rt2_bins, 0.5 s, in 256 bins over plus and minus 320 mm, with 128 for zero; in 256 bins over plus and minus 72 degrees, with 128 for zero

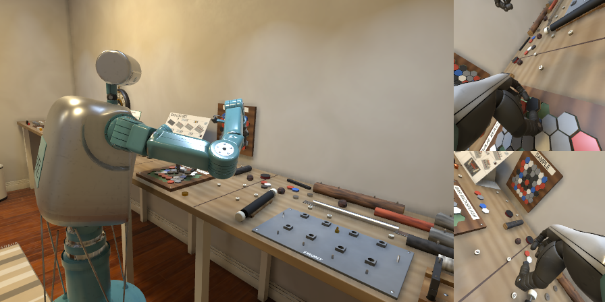R 582 -222 189, 4 2 -100, 88 48 4, 23, tips 17 21 106, 16 73 107, 6 44 74. L 456 -1 46, 4 -1 -100, -93 36 -4, 16, tips 18 -25 107, 18 -67 108, 7 -45 64. Base. Camera -157 -1073 446, 60 76 -22, 79 -61 5

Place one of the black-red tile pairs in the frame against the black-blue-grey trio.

0 128 128 128 128 128 128 193 128 128 128 128 128 128 128 128 128 128 128 124 128 128 127 254 128 128 128 128 128 128 128 128 128 128 128 128
